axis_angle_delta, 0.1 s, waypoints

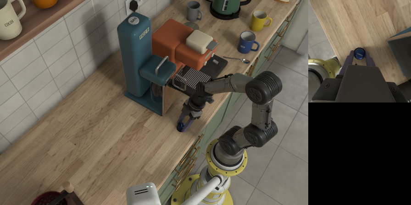R 221 29 20, 16 30 -94, 89 -46 0, 34. Camera -77 564 1109, 36 -42 -83, -78 -63 -1

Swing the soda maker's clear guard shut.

position: 0.0 0.0 0.1; gripper: 5.6
